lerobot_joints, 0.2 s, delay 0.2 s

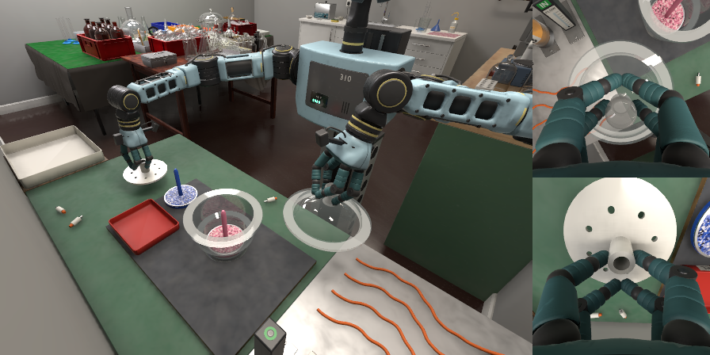R joints 81 48 -84 55 85 -81 -88, 599 -408 92, 8 1 -100, -9 100 0, 22, tips 19 -19 130, 19 19 131, -19 6 127, -19 -7 127. L joints 116 67 -100 124 -85 77 -59, 458 203 250, 34 -16 -93, -44 -90 0, 0, tips 19 7 129, 19 -6 129, -19 -20 131, -19 19 131. Torso joints 654. Base. Camera 855 391 602, -60 -53 -60, -68 73 3
{"right_j1.pos": 81.3, "right_j2.pos": 47.9, "right_j3.pos": -83.8, "right_j4.pos": 55.4, "right_j5.pos": 85.1, "right_j6.pos": -81.5, "right_j7.pos": -87.5, "right_grip.pos": 19, "right_thumb_x.pos": 18.6, "right_thumb_y.pos": -18.7, "right_thumb_z.pos": 130.3, "right_index_x.pos": 18.6, "right_index_y.pos": 19.1, "right_index_z.pos": 131.0, "right_middle_x.pos": -18.6, "right_middle_y.pos": 5.9, "right_middle_z.pos": 126.8, "right_ring_x.pos": -18.6, "right_ring_y.pos": -6.9, "right_ring_z.pos": 126.8, "left_j1.pos": 116.3, "left_j2.pos": 66.9, "left_j3.pos": -100.3, "left_j4.pos": 124.0, "left_j5.pos": -85.4, "left_j6.pos": 76.9, "left_j7.pos": -58.5, "left_grip.pos": 0, "left_thumb_x.pos": 18.6, "left_thumb_y.pos": 6.5, "left_thumb_z.pos": 129.1, "left_index_x.pos": 18.6, "left_index_y.pos": -5.8, "left_index_z.pos": 128.6, "left_middle_x.pos": -18.6, "left_middle_y.pos": -19.6, "left_middle_z.pos": 130.9, "left_ring_x.pos": -18.6, "left_ring_y.pos": 19.3, "left_ring_z.pos": 131.0, "t1.pos": 654.1, "forward.pos": 0.0, "left.pos": 0.0, "turn_left.pos": 0.0}

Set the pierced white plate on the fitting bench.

{"right_j1.pos": 79.1, "right_j2.pos": 47.6, "right_j3.pos": -83.7, "right_j4.pos": 55.0, "right_j5.pos": 84.7, "right_j6.pos": -79.1, "right_j7.pos": -87.6, "right_grip.pos": 6, "right_thumb_x.pos": 18.6, "right_thumb_y.pos": -7.4, "right_thumb_z.pos": 126.5, "right_index_x.pos": 18.6, "right_index_y.pos": 0.1, "right_index_z.pos": 123.0, "right_middle_x.pos": -18.6, "right_middle_y.pos": 2.6, "right_middle_z.pos": 124.6, "right_ring_x.pos": -18.6, "right_ring_y.pos": -3.0, "right_ring_z.pos": 125.2, "left_j1.pos": 116.5, "left_j2.pos": 66.8, "left_j3.pos": -100.1, "left_j4.pos": 124.0, "left_j5.pos": -85.1, "left_j6.pos": 77.2, "left_j7.pos": -58.5, "left_grip.pos": 1, "left_thumb_x.pos": 18.6, "left_thumb_y.pos": 8.5, "left_thumb_z.pos": 130.1, "left_index_x.pos": 18.6, "left_index_y.pos": -8.8, "left_index_z.pos": 129.6, "left_middle_x.pos": -18.6, "left_middle_y.pos": -16.6, "left_middle_z.pos": 129.9, "left_ring_x.pos": -18.6, "left_ring_y.pos": 16.3, "left_ring_z.pos": 130.0, "t1.pos": 654.4, "forward.pos": 0.0, "left.pos": -0.1, "turn_left.pos": 0.0}
